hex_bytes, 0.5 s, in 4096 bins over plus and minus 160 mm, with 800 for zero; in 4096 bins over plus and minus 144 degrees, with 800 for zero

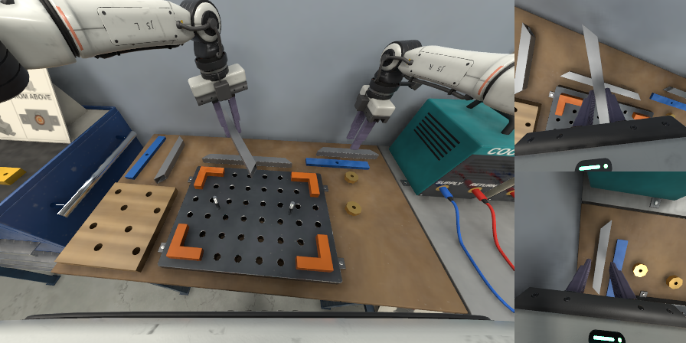R 339 395 472, 1 100 1, -9 1 -100, 45. L -76 322 436, 12 99 6, 91 -13 39, 25. Base. Head 0 50. Camera 1316, 0 77 64, 100 0 0

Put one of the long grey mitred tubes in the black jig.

800800800800800800A6B5428D97F082A7B5AB9FFF800800800800800
